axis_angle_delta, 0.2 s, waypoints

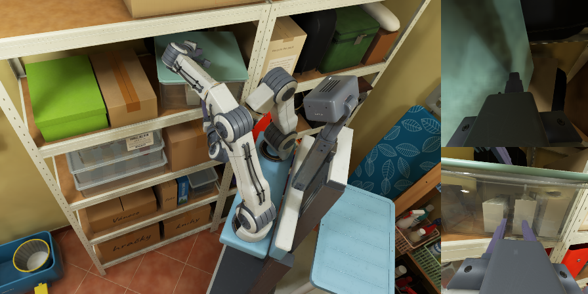R 584 -147 1460, 51 -86 0, -86 -51 0, 33. L 679 -263 1582, -2 -88 -48, -1 -48 88, 0. Camera 337 713 2330, 12 -61 -79, -93 -34 12

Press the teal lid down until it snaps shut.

right position: 0.1 -0.1 0.0; rotation: 0.09 -0.14 0.99 0.1; gripper: 3.3
left position: 0.2 -0.3 -1.3; rotation: 0.33 -0.87 -0.36 0.4
